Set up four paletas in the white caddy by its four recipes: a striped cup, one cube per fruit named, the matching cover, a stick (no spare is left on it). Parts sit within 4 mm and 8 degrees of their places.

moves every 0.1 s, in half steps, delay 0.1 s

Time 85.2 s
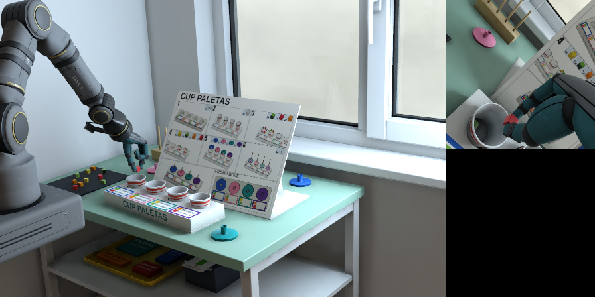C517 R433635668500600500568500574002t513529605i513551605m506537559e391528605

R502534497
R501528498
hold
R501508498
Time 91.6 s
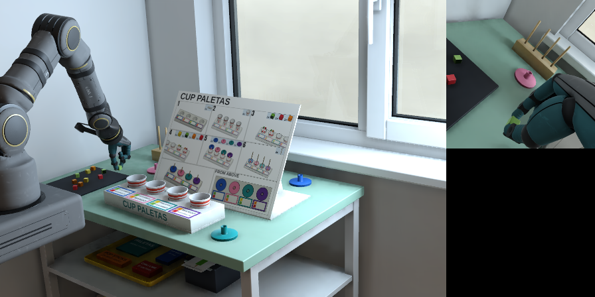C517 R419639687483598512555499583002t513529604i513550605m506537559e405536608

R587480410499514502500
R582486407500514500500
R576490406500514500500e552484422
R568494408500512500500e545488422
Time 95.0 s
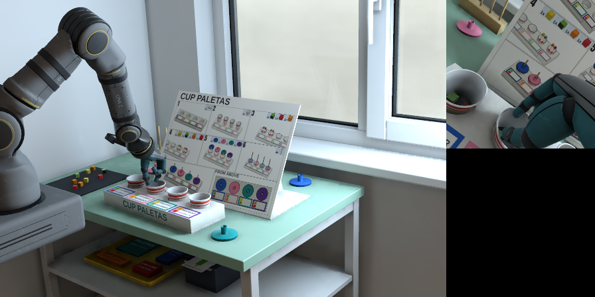C517 R444641657484598514568500573008t513524605i513554605m506537562e427534582

R454438533496504495500t500498500
R427450552494506494500
R408470568494508494500e395474570
R402484574494508494500e409492566
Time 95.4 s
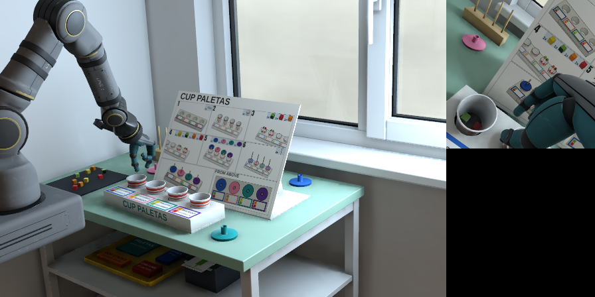C517 R436632663487598512570500571012t513522605i513557605m506537563e414526588

R399496574494508494500e431508561
R399504574492508493500e449518558
R397508573491508495500
R397508573491508495500
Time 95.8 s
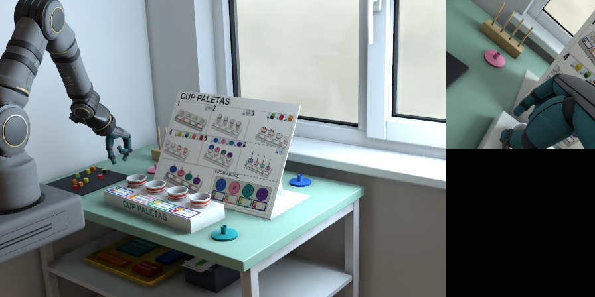C517 R418631676492599509573500568012t513522605i513557605m506537563e400526599

R396508572493508496500
R396508572494508494500
R397510573494508494500
R400512573494508494500
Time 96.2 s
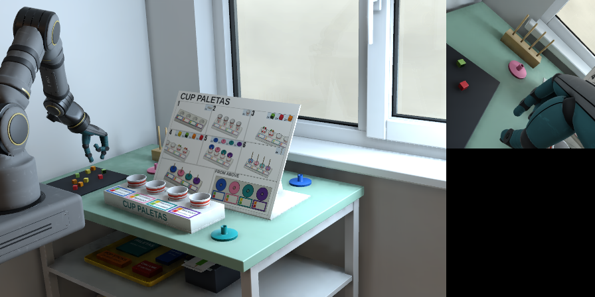C517 R399633689496600505577500564012t513522605i513557605m506537563e395533609

R405522569496508495500
R413532562496508495500
R437544546496506495500
R459548529498504496500
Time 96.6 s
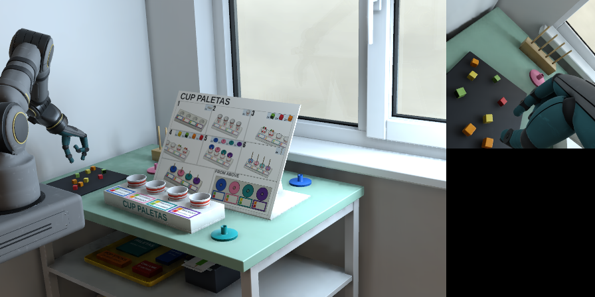C517 R383637701499600501580500560012t513522605i513557605m506537563e387546619

R483534513
R494516506
hold
R501500498500500500500
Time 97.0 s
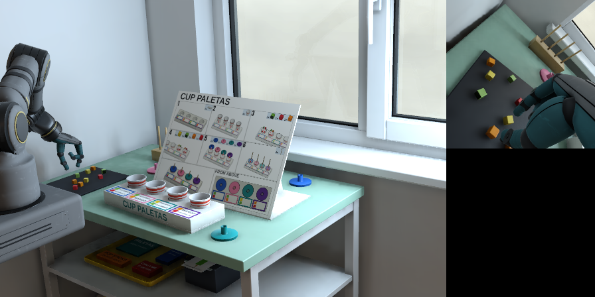C517 R379643704501600500581500559012t513522605i513557605m506537563e383554623

hold
hold
R504524498
R506548494501498503500
R506560494
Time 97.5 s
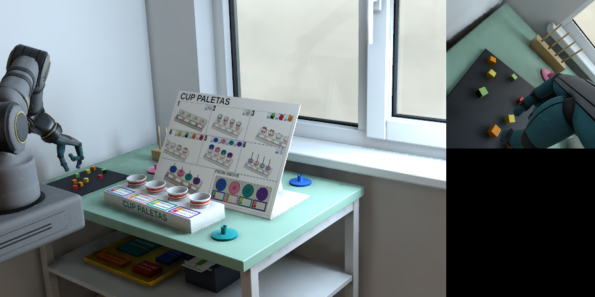C517 R379645704501600500581500559012t513522605i513557605m506537563e383555624

R505552496
R503532499
R501516498
hold
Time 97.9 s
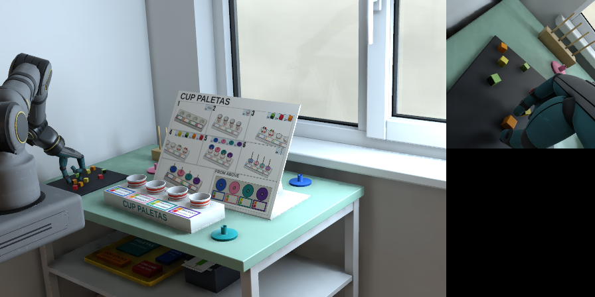C517 R380653703500600500580500560012t513522605i513557605m506537563e382560625

R501500498
hold
Rt500504500i499498500
Rt500506500i500496500
Ri500496500
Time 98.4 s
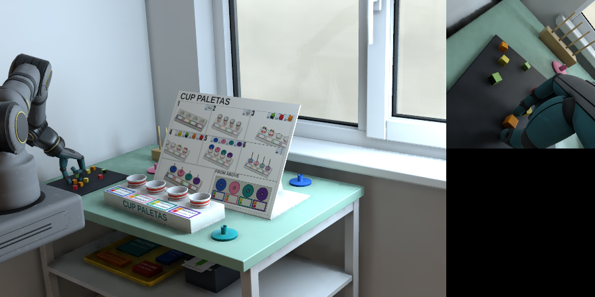C517 R380654703500600500580500560010t513524605i513556605m506537563e382561625

Rt500505500i500495500
Rt500503500i500496500
Rt500503499i500497499m500500499
Rt500503499i500497499m500500497
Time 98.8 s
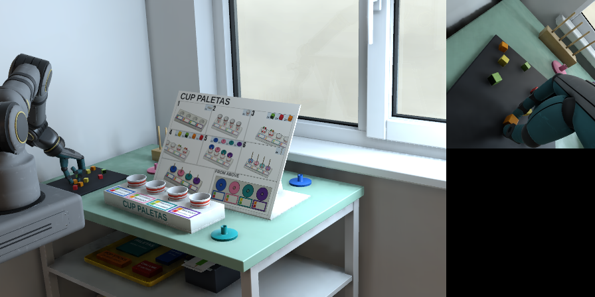C517 R380654703500600500580500560003t513529605i513551605m506537563e382561625

Rt500504499i500497499
Rm500500497
hold
hold
R507468497
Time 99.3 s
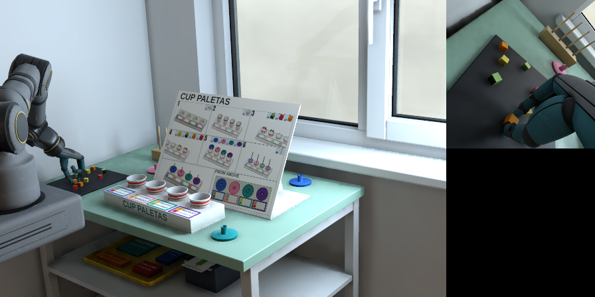C517 R380654703500600500580500560002t513530604i513551605m506537559e382561625

R515438490500498500500
R541420471500496500500
R565428450500494500500
R589446434500492500500
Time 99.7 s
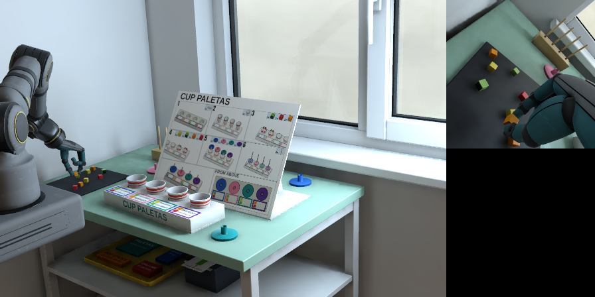C517 R382646701500600500580500561002t513530604i513551605m506537559e385553623

R600462427500492500500e540418445
R606476421498492499500
R606482421497494501500
R608484422497494501500
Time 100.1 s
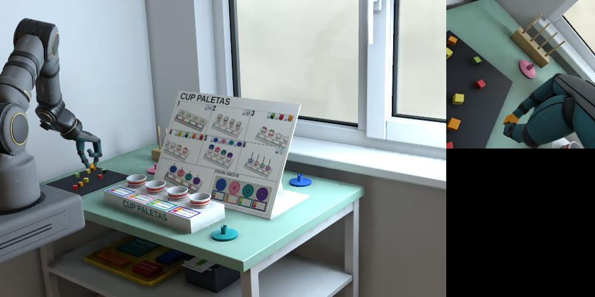C517 R398638690500600501576499565002t513530604i513551605m506537559e393538614

R608484422500494500500
R606486421500492500500
R606486421500492500500
R606486421499492502500
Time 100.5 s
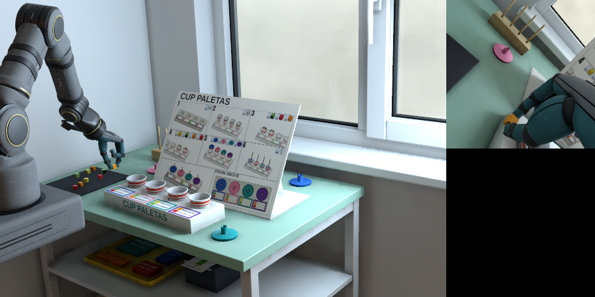C517 R417635676500600501573499568002t513530604i513551605m506537559e399529604

R606488421500494500500
R602492424498494499500
R597496428498494499500
R581506439499494502500
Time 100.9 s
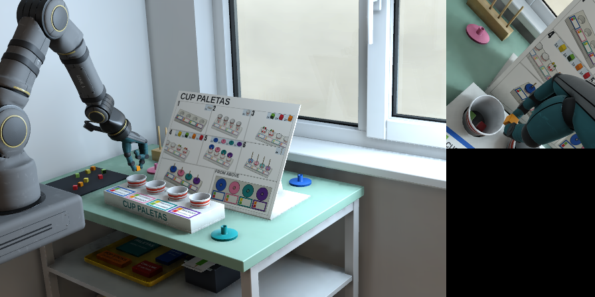C517 R434633664500600501571499571002t513530604i513551605m506537559e403525596

R563514454500496500500
R537514473
R518506490500498500500
hold
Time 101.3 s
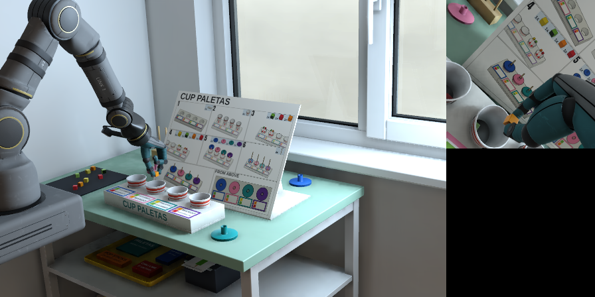C517 R448635654500600500568500573002t513530604i513551605m506537559e411525590

R500500500
hold
R500502500
R499514497
R499526497
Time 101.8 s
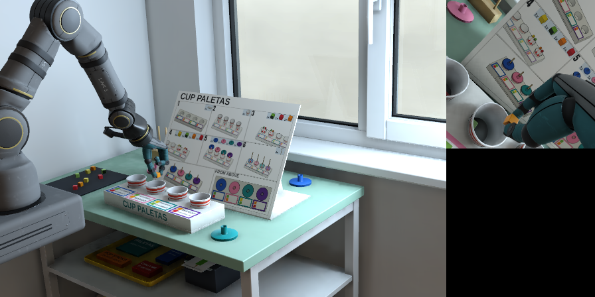C517 R448635653500600500568500574002t513530604i513551605m506537559e412525590

R498532499
R498530499
R500518500
hold
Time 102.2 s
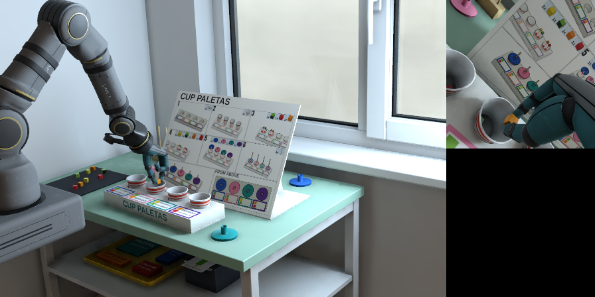C517 R448640653500600500568500573002t513530604i513551605m506537559e416528591

hold
R500500500
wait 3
Rt500502500i500498500
Rt500499500i500499500
Ri500501500
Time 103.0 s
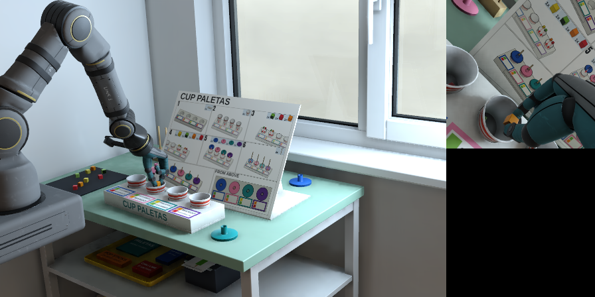C517 R448641653500600500568500573002t513530604i513551605m506537559e417529591

Rt500498500i500502500
Rt500498500i500503500
Rt500498500
Rt500497500m500500501
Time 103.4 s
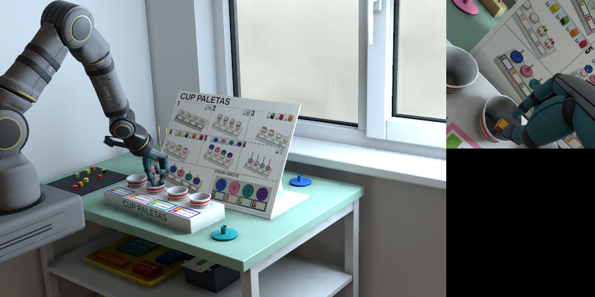C517 R448641653500600500568500573005t512528605i513553605m506537559e417529591

Rm500500502
Rm500500503
hold
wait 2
R493470508502494501500t501497500i500502500
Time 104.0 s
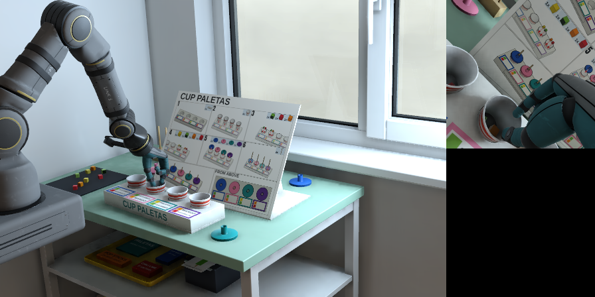C517 R448641653500600500568500573008t512525605i513554605m506537562e416529591

R480444518502488504500
R454440542503482507500t500498500
R428458564502478508500
R413482583504474509500
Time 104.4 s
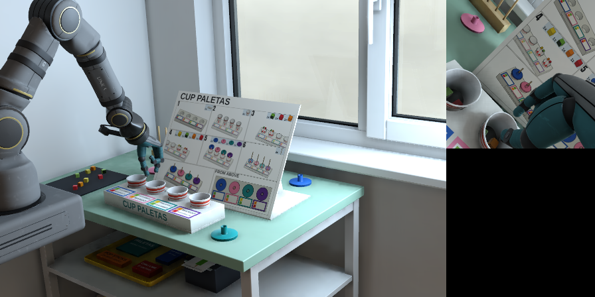C517 R443633658497600501562501578012t513522605i513556605m506537562e411525590

R407498589505472508500
R405510588505472508500
R404514589504472509500
R402516588504472509500
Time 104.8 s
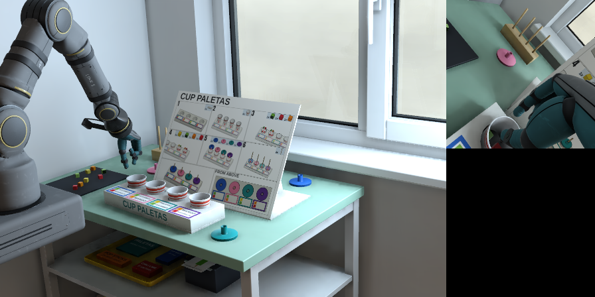C517 R428633671493600502550501587012t513522605i513556605m506537562e404526597

R401516590505472510500
R404516589506472509500
R406516590506472509500
R408518587505472508500
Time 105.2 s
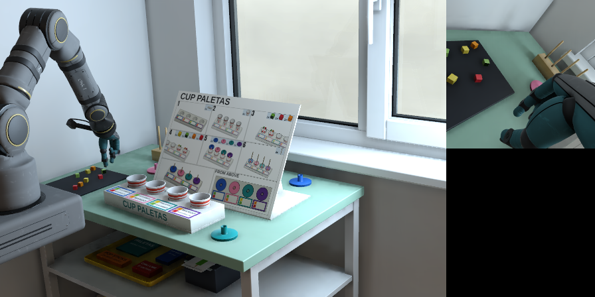C517 R408636689486599503532502595012t513522605i513556605m506537562e399532607

R413522583504474509500e463554553
R429528567505478508500e476554544
R447530550505482508500
R471522529
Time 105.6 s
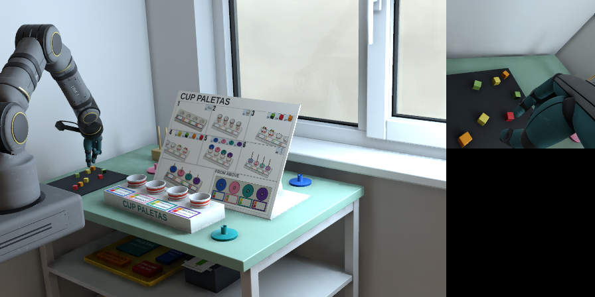C517 R393641703481598502517501599012t513522605i513556605m506537562e393542616

hold
hold
hold
hold
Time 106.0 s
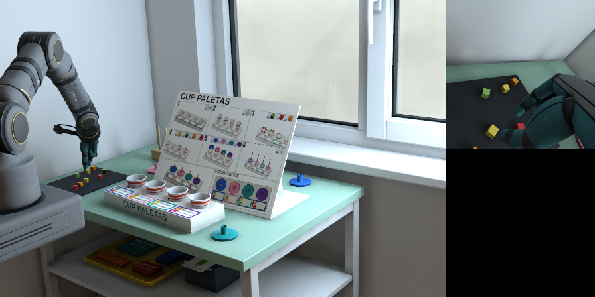C517 R390643705479598503514500599012t513522605i513556605m506537562e392546619

hold
R496524500500502500500
R488548500500504500500
R486560501500506500500
R488552500
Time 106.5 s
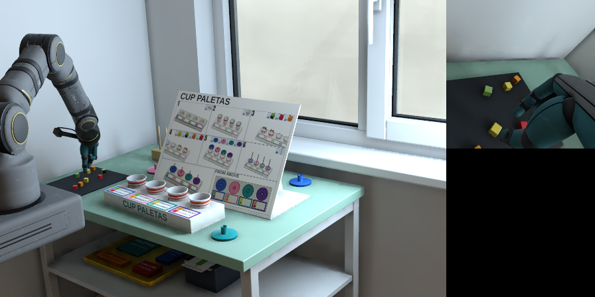C517 R389646705479598503515500599012t513522605i513556605m506537562e393548620

R495532501
R497514501
hold
hold
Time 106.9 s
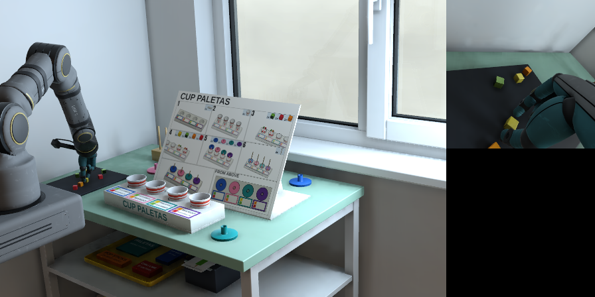C517 R388654706480598503517500599012t513522605i513556605m506537562e395554622

hold
Rt500506500i500495500
hold
Rt500506500i500494500
Rt500503499i500496499
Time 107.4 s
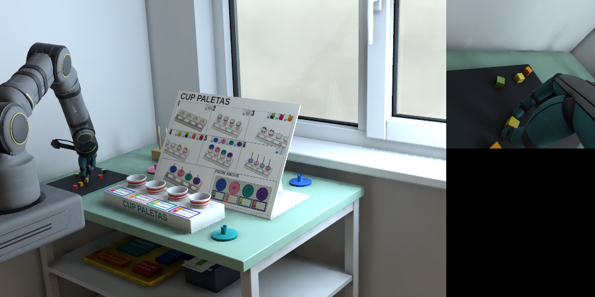C517 R388654706479598503517500599006t513526605i513553606m506537562e395554622

Rt500504499i500496499m500500499
Rt500504499m500500498
Rm500500497
hold
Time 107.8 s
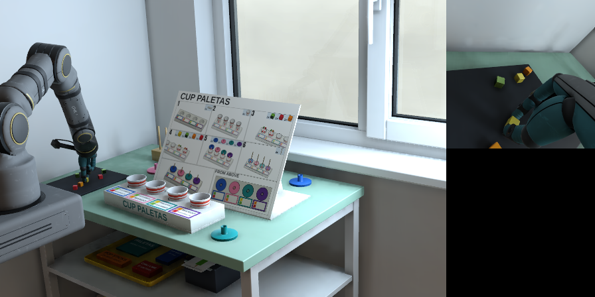C517 R388654706479598503517500599003t513528604i513550605m506537561e395554622

Ri500496499
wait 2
R506468494500502500500
R514438488500506500500
R536422468500512500500
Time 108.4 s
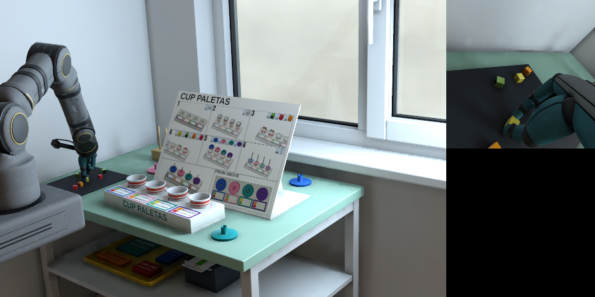C517 R388653706480598503517500599002t513529604i513550605m506537559e395553621

R561430446500518500500
R584448427500520500500
R593464416500520500500
R597478414500520500500
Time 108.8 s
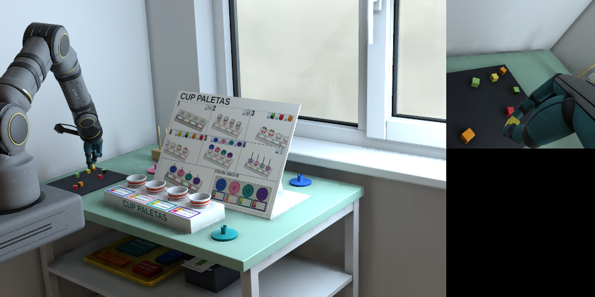C517 R397640698480598506526500597002t513529604i513550605m506537559e399540613

R598484412500520500500
R599486413500520500500
R598486415499522502500
R598488415499522502500
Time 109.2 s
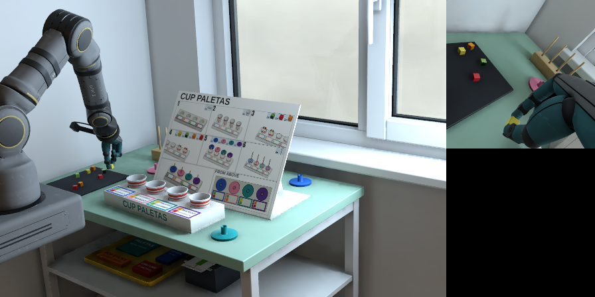C517 R414637683481598509538499592002t513529604i513550605m506537559e415535600

R597488414499522502500
R597488414500520500500
R597488414498520499500
R598488415498520499500
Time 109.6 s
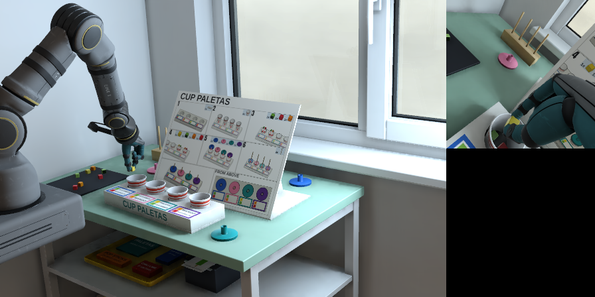C517 R429635670482598511549499587002t513529604i513550605m506537559e423531586

R598490415500522500500
R595494417500520500500
R590498421500520500500
R574508435500516500500
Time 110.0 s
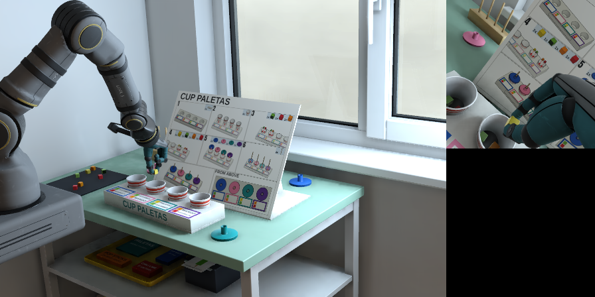C517 R449633653484598513561499579002t513529604i513550605m506537559e426530574

R556514450499514502500
R534514471
R517508487
hold
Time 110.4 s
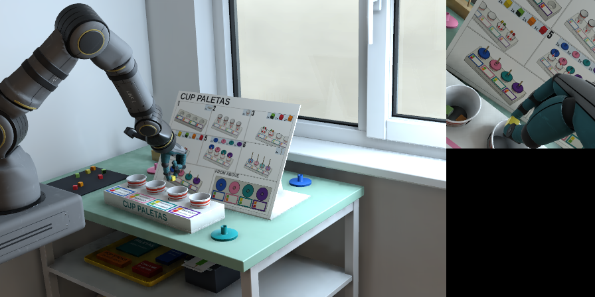C517 R459634644485598514567500574002t513529604i513550605m506537559e429531568

hold
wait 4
R499500502
hold
hold
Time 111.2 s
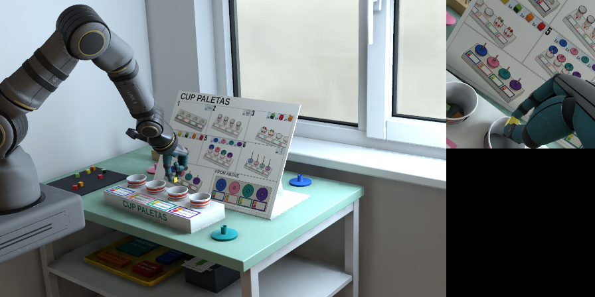C517 R460635643485598514568500574002t513529604i513550605m506537559e429531568

hold
R501514498e515516490
R499526497e524528487
R499532497e529532487
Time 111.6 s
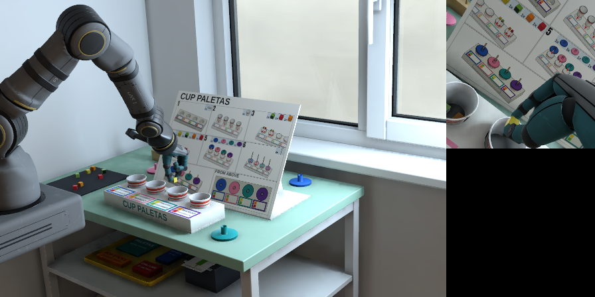C517 R460636643485598514568500574002t513529604i513550605m506537559e430532568

R501528498e521526492
R500518500e514518497
Re505510499
hold
